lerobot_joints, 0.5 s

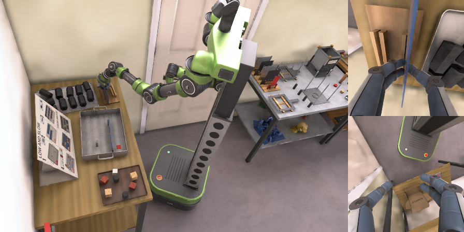R joints -9 -30 129 -29 -93 -104, 281 -221 52, -6 16 -98, -33 93 18, 60, tips 0 -39 145, 12 38 147, -12 38 147. L joints -26 36 54 -35 -64 -100, 702 -39 73, 16 -19 -97, 76 64 0, 0, tips 0 9 146, 12 -9 147, -12 -9 147. Torso joints 708. Base. Camera 45 1224 1484, 7 -65 -76, -95 -28 16
{"right_j1.pos": -8.8, "right_j2.pos": -29.5, "right_j3.pos": 129.1, "right_j4.pos": -29.4, "right_j5.pos": -93.1, "right_j6.pos": -104.3, "right_grip.pos": 48, "right_thumb_x.pos": 0.0, "right_thumb_y.pos": -39.3, "right_thumb_z.pos": 145.4, "right_index_x.pos": 11.5, "right_index_y.pos": 37.8, "right_index_z.pos": 146.8, "right_middle_x.pos": -11.5, "right_middle_y.pos": 37.8, "right_middle_z.pos": 146.8, "left_j1.pos": -26.4, "left_j2.pos": 35.7, "left_j3.pos": 54.4, "left_j4.pos": -34.8, "left_j5.pos": -64.5, "left_j6.pos": -100.1, "left_grip.pos": 0, "left_thumb_x.pos": 0.0, "left_thumb_y.pos": 8.6, "left_thumb_z.pos": 146.3, "left_index_x.pos": 11.5, "left_index_y.pos": -9.0, "left_index_z.pos": 146.9, "left_middle_x.pos": -11.5, "left_middle_y.pos": -8.6, "left_middle_z.pos": 147.4, "t1.pos": 708.2, "forward.pos": 0.0, "left.pos": 0.0, "turn_left.pos": 0.0}

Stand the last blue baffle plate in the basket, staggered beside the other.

{"right_j1.pos": -8.9, "right_j2.pos": -29.7, "right_j3.pos": 129.2, "right_j4.pos": -29.4, "right_j5.pos": -93.0, "right_j6.pos": -104.2, "right_grip.pos": 48, "right_thumb_x.pos": 0.0, "right_thumb_y.pos": -39.6, "right_thumb_z.pos": 145.6, "right_index_x.pos": 11.5, "right_index_y.pos": 38.8, "right_index_z.pos": 146.7, "right_middle_x.pos": -11.5, "right_middle_y.pos": 38.8, "right_middle_z.pos": 146.7, "left_j1.pos": -26.1, "left_j2.pos": 34.6, "left_j3.pos": 64.4, "left_j4.pos": -32.7, "left_j5.pos": -71.7, "left_j6.pos": -105.7, "left_grip.pos": 0, "left_thumb_x.pos": 0.0, "left_thumb_y.pos": -21.3, "left_thumb_z.pos": 126.0, "left_index_x.pos": 11.5, "left_index_y.pos": 15.0, "left_index_z.pos": 133.5, "left_middle_x.pos": -11.5, "left_middle_y.pos": 16.0, "left_middle_z.pos": 132.9, "t1.pos": 708.3, "forward.pos": 0.0, "left.pos": 0.0, "turn_left.pos": 0.0}
